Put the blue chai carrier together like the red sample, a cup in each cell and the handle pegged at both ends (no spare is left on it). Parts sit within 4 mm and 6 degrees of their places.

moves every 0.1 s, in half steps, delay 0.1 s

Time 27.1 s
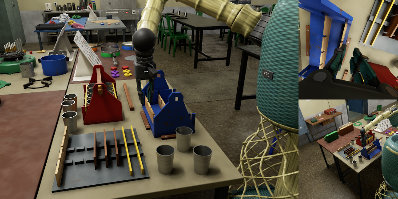C524 R497600481501600502402501479022e526496588

R405500420
R407500422
R407500422
R407502420
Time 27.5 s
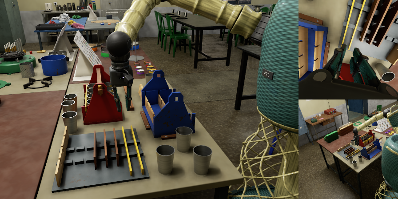C524 R476600464501600502402501479022e517499568

R407500420
R407500422
R407502422
R407506422
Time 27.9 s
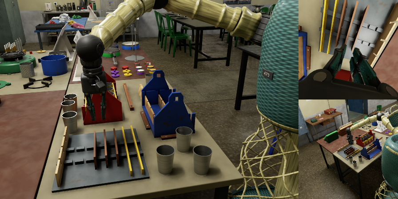C524 R455600447501600502402501479022e511507546

R407514424
R420528431
R435540446
R460542469
